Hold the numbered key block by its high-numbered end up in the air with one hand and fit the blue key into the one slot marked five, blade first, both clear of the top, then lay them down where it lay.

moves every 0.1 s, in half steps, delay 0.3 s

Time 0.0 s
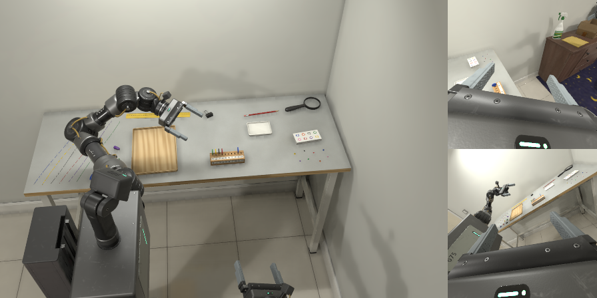C548 R518807413480512597590540514110e497837307 L468812562586531459452522415110e356820564

hold
Le491484496
Le481464490
Le476450488
Le475444486
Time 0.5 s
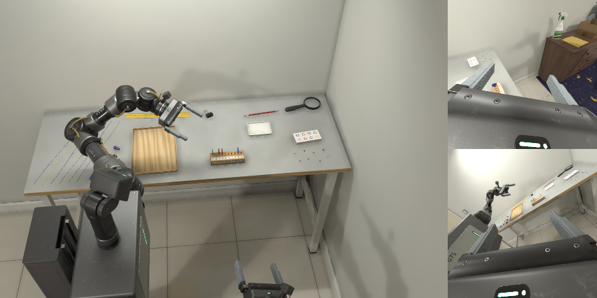C548 R518807413480512597590540514110e497837307 L468812562586531459452522415110e356820564

Le478440484
Le482436482
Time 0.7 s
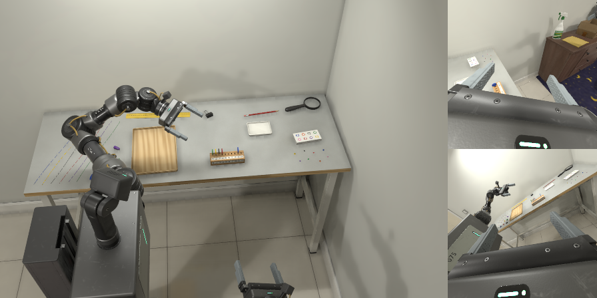C548 R518808413480512597590540514110e497837307 L468812562586531459452522415110e353814563

Le485436483
Le487438484
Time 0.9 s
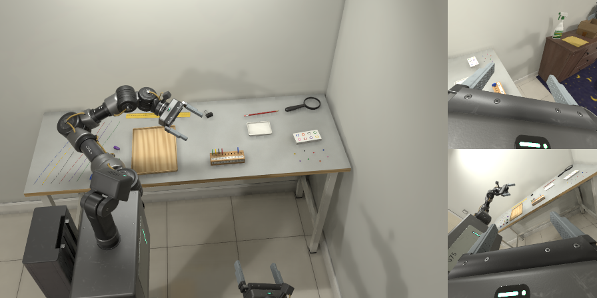C548 R518807413480512597590540514110e497837307 L468812562586531459452522415110e352811562

Le494438485
R500500500500500500466 L500500500500500500466e497438486
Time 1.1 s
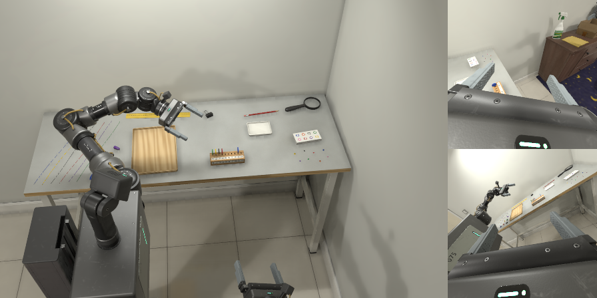C548 R518808413480512597590540514110e497837307 L468812562586531459452522415110e350804560

R498508514498496496500 L505510504500496504500e506442490
R498520539494492489500 L514524509499490512500
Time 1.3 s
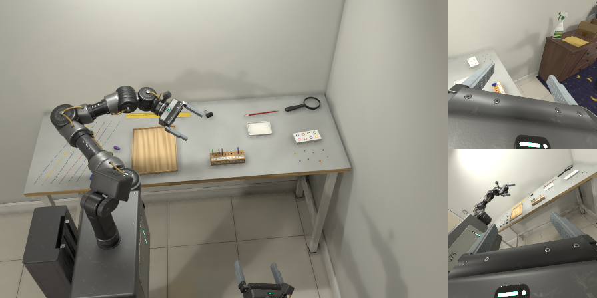C548 R518807413480512597590540514110e497836307 L468811562586531459452522415110e349795558

R496532565492486484500 L524538517499486521500
R496542583490484480500 L533548521499482525500
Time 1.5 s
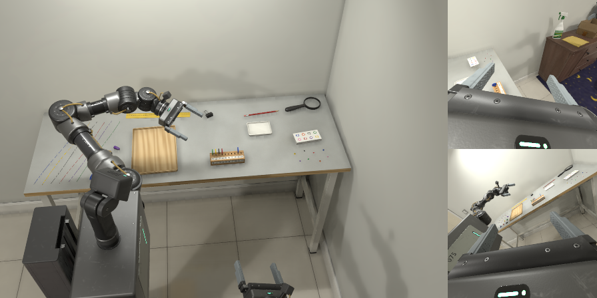C548 R518808413480512597590540514110e497837307 L468812562586532460452521415110e349791557

R494548593488482477500 L537556524500478530500
R494550598487480475500 L537562524500476531500
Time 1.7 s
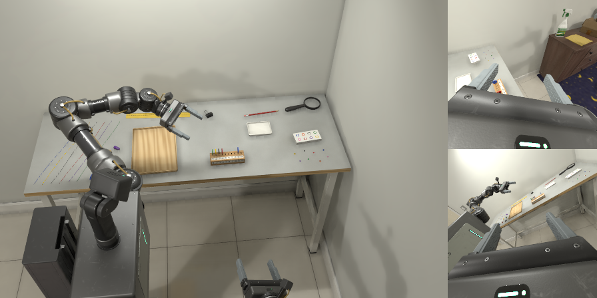C548 R517810418477515596592536517087e499836310 L470814563586536463454519413088e350787557

R494548593487480475500 L537560524501476533500
R496546588488482477500 L537560524501476533500
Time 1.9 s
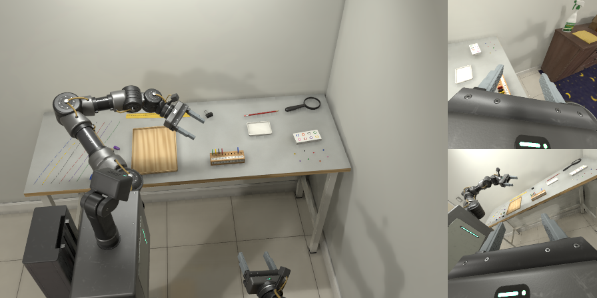C548 R517816429471522593593529523076e505833320 L474821566584546470460513409076e356782560

R496544583489482479500 L535560525500476534500
R496542579489484479500 L534560523499476532500
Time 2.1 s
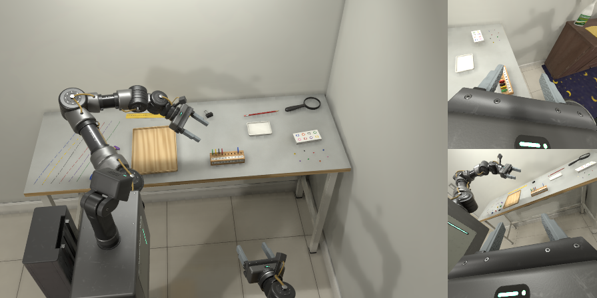C548 R516819436467527590593523527076e508832325 L477826568581553475465510407076e358780562

R497538576489484479500 L534558523500478531500
R497536572490486480500 L532556522502478530500
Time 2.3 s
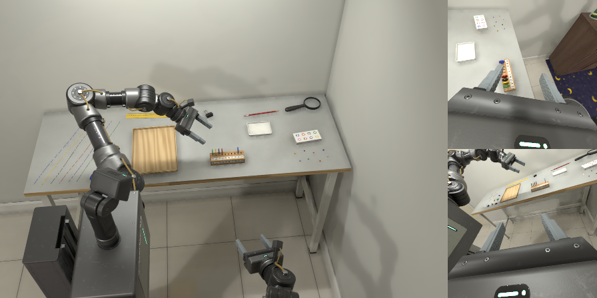C548 R515824445463533587593517532076e511829333 L481832570576562481472506404076e365777565

R497534567491486482500 L529552521501478529500
R497532560492488484500 L528548519500480527500
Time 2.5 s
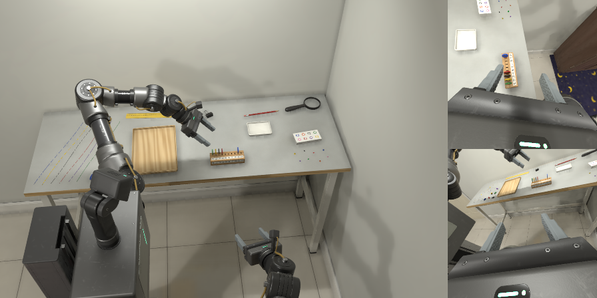C548 R515829455460540582592510539076e515823346 L485839573568572488480502402076e377776570

R496528554493490486500 L527544517499482525500
R499526550494490488500 L526542516499482525500
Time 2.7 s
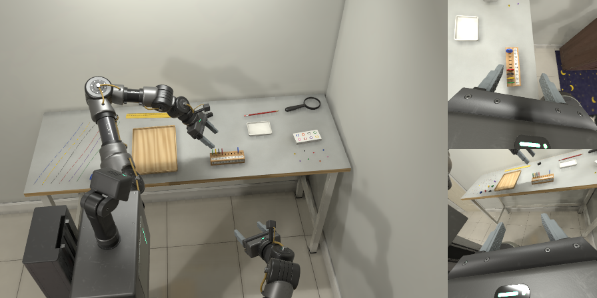C548 R515832460459544580590507542076e516822350 L488844575563577492486501401076e381775572

R499520537495492491500 L523538515500484522500
L521536514502484521500
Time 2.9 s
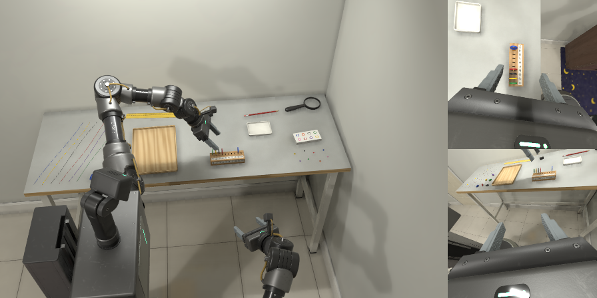C548 R514836468458550576588503547076e517817360 L491850577554584496494500400076e393778576

R499502503499500498500 L517534511501486520500
R500498496 L516530510500488518500
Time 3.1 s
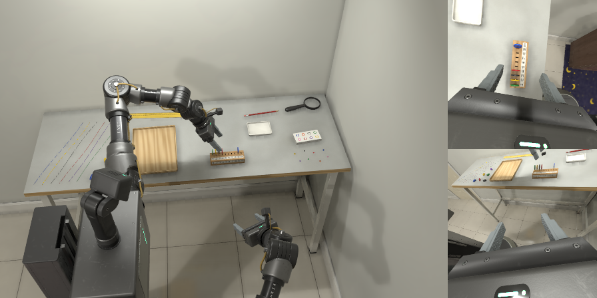C548 R514838471457552574587501549076e517816363 L493853579549587499499499400076e396779577

L513520507500490513500e544504502
L506510503e521502501
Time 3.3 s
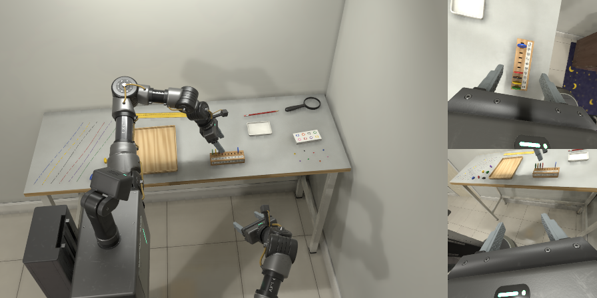C548 R514839473457553573587500550076e516815366 L495857580543591501504500400076e403782579

hold
hold
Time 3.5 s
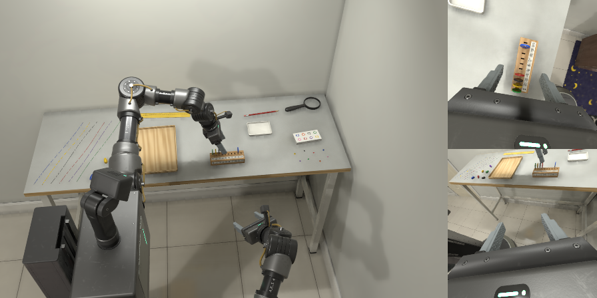C548 R514838472458553573587500550076e516814366 L497860581536593503509500400076e412783580

hold
hold
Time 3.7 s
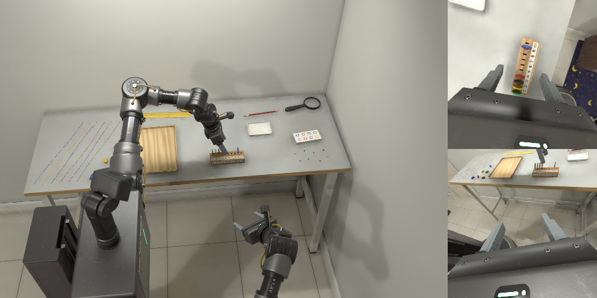C548 R514839472458553573587500550076e516815366 L497860582535593503510500400076e413783580

L501504497
L512520492
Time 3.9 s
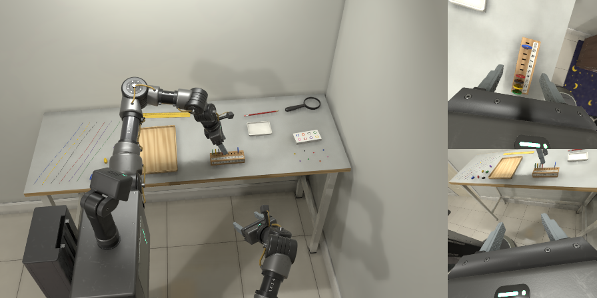C548 R514838472458553573587500550076e516815366 L497860582536593503510500400076e412783580

L522538486
L524548490
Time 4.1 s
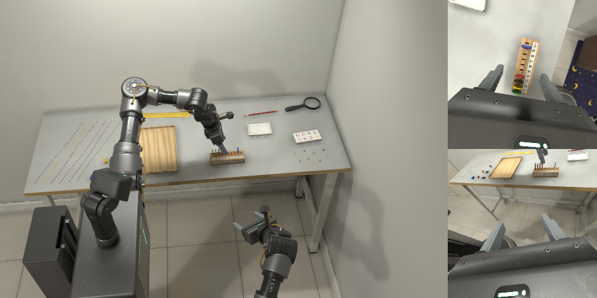C548 R514838472458553573587500550076e516815366 L497860581535593503509500400076e413783580

L520548494
L512544498
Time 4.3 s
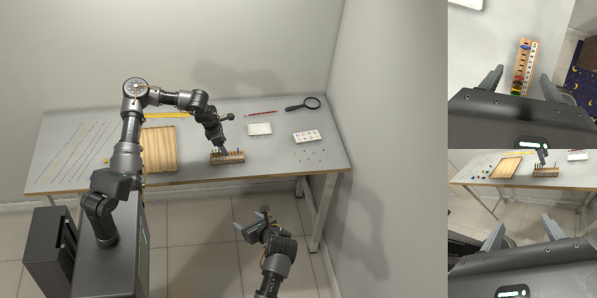C548 R514838472458553573587500550076e516815366 L499864580535593503509500400076e415784580

L509540500
L506536499
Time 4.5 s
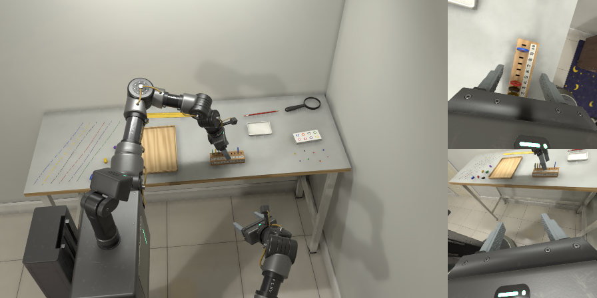C548 R514838472458553573587500550076e516815366 L502869579535594503509500400076e419785580

L506530499
L504518500
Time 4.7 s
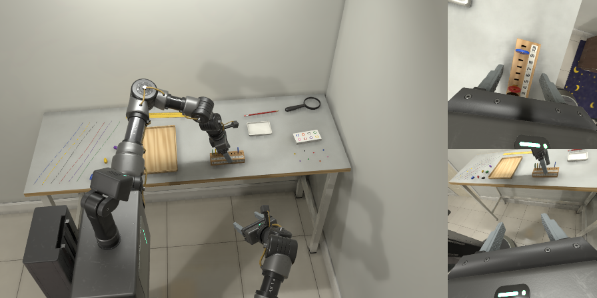C548 R514838472458553573587500550076e516815366 L502872580535594503509500400076e420786580

hold
hold
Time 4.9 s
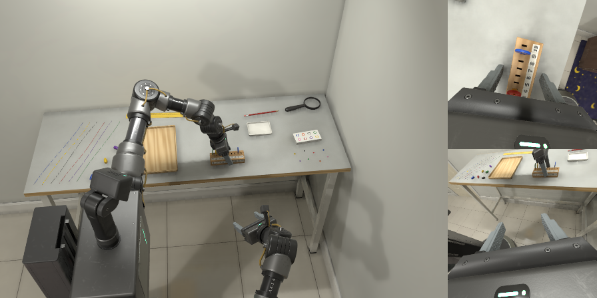C548 R514838472458553573587500550076e516815366 L503876579535594503509500400076e421787580

hold
hold
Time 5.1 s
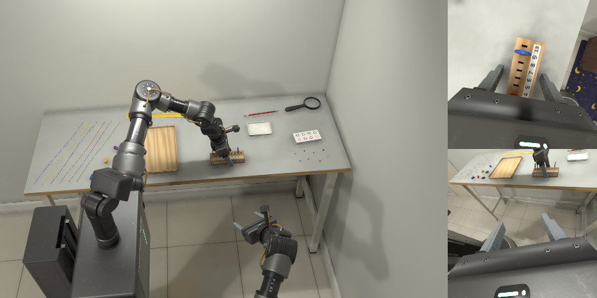C548 R514838472458553573587500550076e516815366 L504878580535593503509500400076e422787580

L499500498500502500460
L499500498499502498460
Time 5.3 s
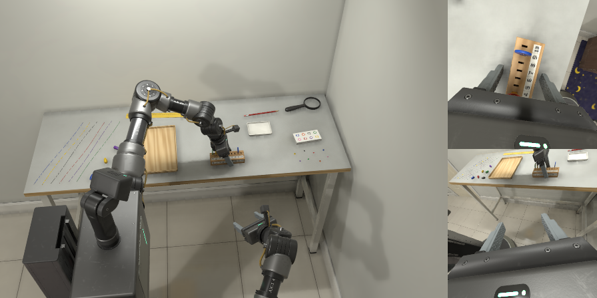C548 R514838472458553573587500550076e516815366 L503878580536593503509500400076e422788580

L499498498499500498460
L500498500500500500460
L500498500502500499460
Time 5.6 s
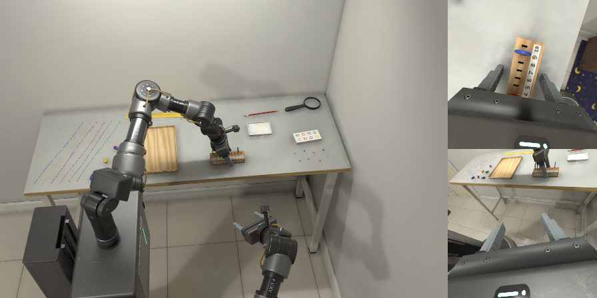C548 R514838472458553573587500550076e516815366 L503878580535593503509500400076e422788580

L502496499502500499490
L499486498500500500490
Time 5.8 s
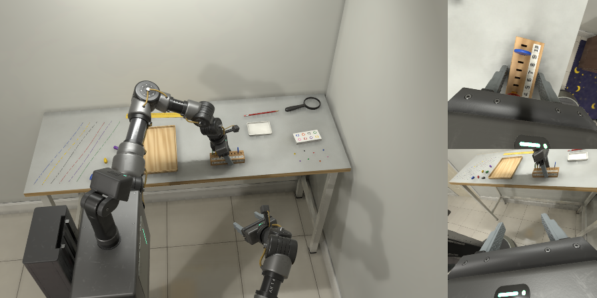C548 R514838472458553573587500550076e516815366 L503878579536593503509499400053e421788580

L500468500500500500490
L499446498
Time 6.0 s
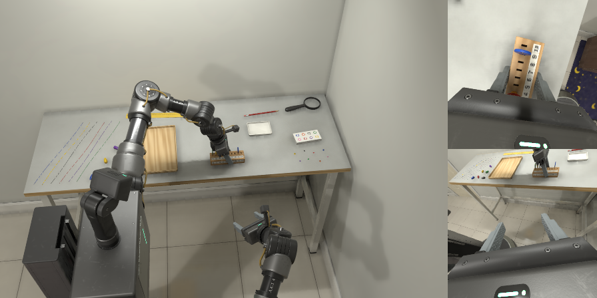C548 R514838472458553573587500550076e516815366 L503878580536593503509500400049e421788580

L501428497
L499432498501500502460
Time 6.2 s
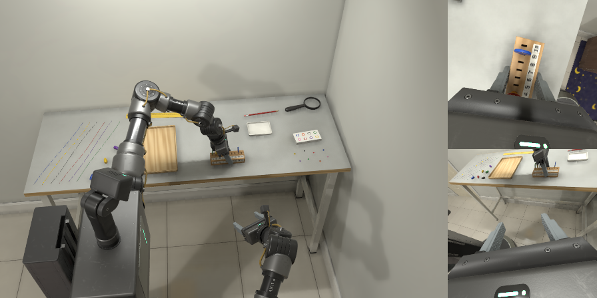C548 R514838472458553573587500550076e516815366 L503877580536593503509500400049e421788580

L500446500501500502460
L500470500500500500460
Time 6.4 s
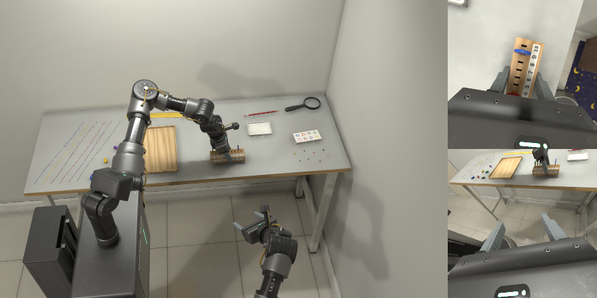C548 R514838472458553573587500550076e516815366 L503870580537593503509500400050e419784580

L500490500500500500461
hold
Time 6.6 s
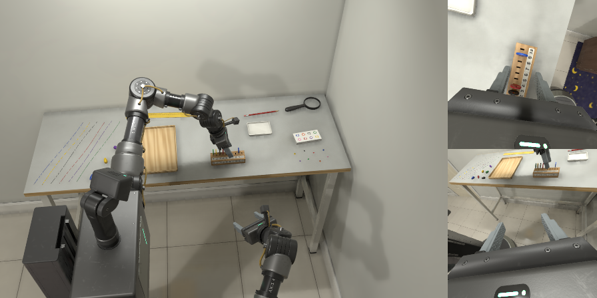C548 R514838472458553573587500550076e516815366 L503865579537593503509500400050e419782579

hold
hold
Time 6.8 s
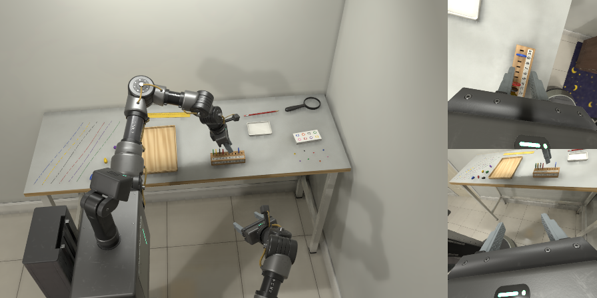C548 R514838472458553573587500550076e516815366 L503861579537593503509500400017e418780578

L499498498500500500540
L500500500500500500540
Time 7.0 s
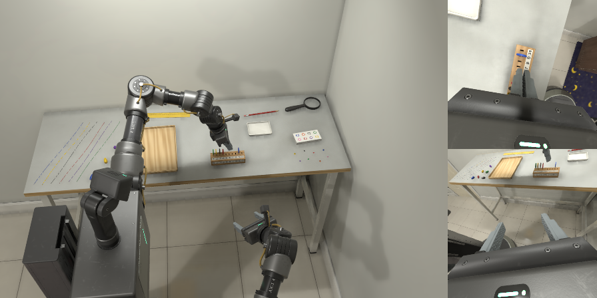C548 R514838472458553573587500550076e516815366 L503861579536593503509500400000e419780578

L500500500500500500540
L500500500500500500540
